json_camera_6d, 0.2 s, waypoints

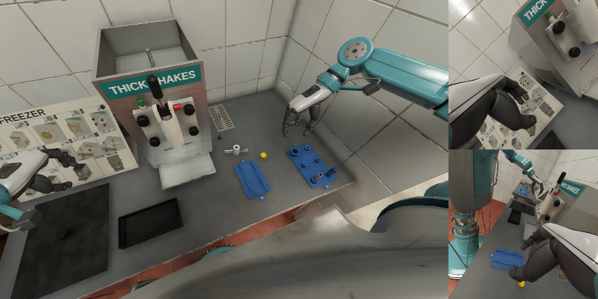R 217 -50 500, 2 81 58, -100 6 -5, 29, tips 15 16 124, 15 78 126, 6 43 74. L -392 61 414, -6 29 96, 17 95 -28, 36, tips 16 -21 124, 24 -72 125, 6 -72 125. Base. Camera 1344, 0 -57 -82
{"right": {"position": [0.217, -0.050, 0.500], "rotation": [0.075, 0.580, -0.811, -0.997, 0.063, -0.047], "gripper": 0.029, "thumb": [0.015, 0.016, 0.124], "index": [0.015, 0.078, 0.126], "middle": [0.006, 0.043, 0.074]}, "left": {"position": [-0.392, 0.061, 0.414], "rotation": [0.983, -0.150, 0.103, 0.173, 0.945, -0.276], "gripper": 0.036, "thumb": [0.016, -0.021, 0.124], "index": [0.024, -0.072, 0.125], "middle": [0.006, -0.072, 0.125]}, "base": [0.000, 0.000, 0.000]}

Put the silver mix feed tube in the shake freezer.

{"right": {"position": [0.258, -0.023, 0.525], "rotation": [0.155, 0.571, -0.806, -0.986, 0.135, -0.094], "gripper": 0.029, "thumb": [0.015, 0.016, 0.124], "index": [0.015, 0.078, 0.126], "middle": [0.006, 0.043, 0.074]}, "left": {"position": [-0.392, 0.061, 0.415], "rotation": [0.983, -0.150, 0.104, 0.173, 0.945, -0.277], "gripper": 0.036, "thumb": [0.016, -0.021, 0.124], "index": [0.024, -0.072, 0.125], "middle": [0.006, -0.072, 0.125]}, "base": [0.000, 0.000, 0.000]}
